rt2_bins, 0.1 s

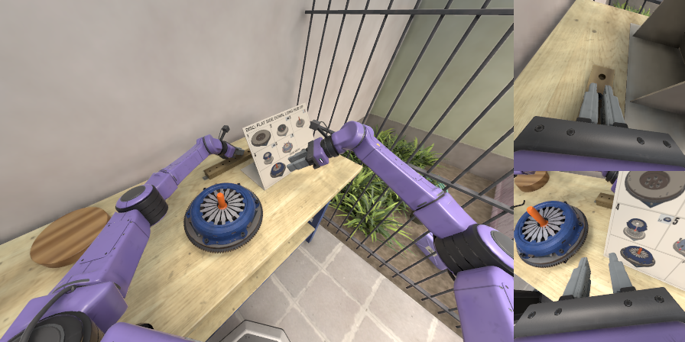R 616 -21 1029, 5 77 -64, 100 -6 0, 32. L 811 230 907, 69 -45 -57, -55 -84 0, 11. Base. Camera 132 16 1426, 72 14 -68, 19 -98 0

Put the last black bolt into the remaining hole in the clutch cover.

0 128 128 128 128 128 128 167 120 131 134 128 128 124 254 128 128 128
